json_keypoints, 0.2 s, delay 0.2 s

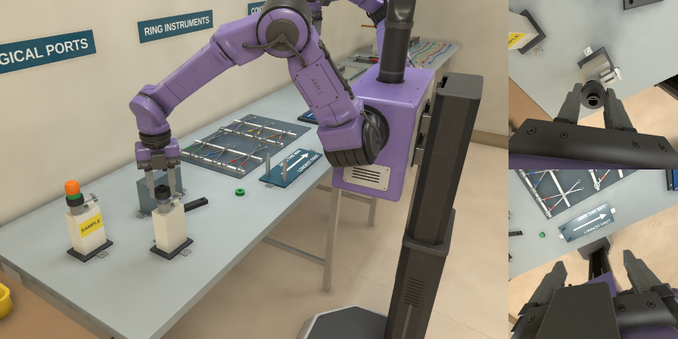R 359 -198 423, 0 0 -100, -34 -94 0, 94. L 466 404 174, 0 0 -100, -73 -68 0, 36. Base. Camera -119 1047 671, 41 -78 -47, -89 -46 0
{"right": {"points": [358.2, -197.8, 543.1, 378.1, -144.5, 423.0, 338.9, -251.6, 423.2]}, "left": {"points": [466.5, 404.1, 293.7, 445.9, 385.0, 173.7, 487.0, 423.4, 173.7]}, "base": [0.0, 0.0, 0.000]}

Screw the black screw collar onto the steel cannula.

{"right": {"points": [358.1, -197.9, 543.1, 378.0, -144.7, 423.0, 338.8, -251.7, 423.2]}, "left": {"points": [466.1, 404.2, 288.9, 449.1, 388.5, 168.9, 483.0, 420.0, 168.9]}, "base": [0.0, 0.0, 0.001]}
